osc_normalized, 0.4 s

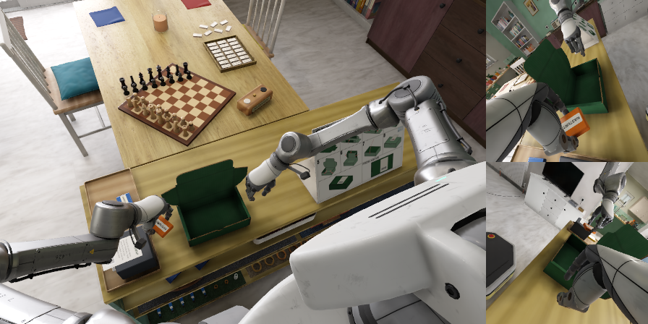R 498 -144 844, 0 0 -100, 0 100 0, 15, tips 15 29 134, 17 73 135, 7 47 80, -11 44 71. L 520 187 870, 0 0 -100, -48 88 0, 28, tips 13 -19 134, 17 -77 135, 7 -49 67, -11 -46 60. Base. Camera 73 176 1779, 50 -29 -82, -43 -90 6

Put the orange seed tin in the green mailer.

[0.002, -0.003, -0.002, 0.000, 0.000, 0.000, 0.71, 0.000, 0.000, 0.000, 0.000, 0.000, 0.000, 0.000, 0.000, 0.000, 0.000, 0.000, 0.000, -0.071, -0.483, -0.019, 0.002, -0.004, -0.440, 0.77, 0.000, 0.000, 0.000, 0.000, 0.000, 0.000, 0.000, 0.000, 0.000, 0.000, 0.000, 0.000, 0.000, 0.000, 0.000]
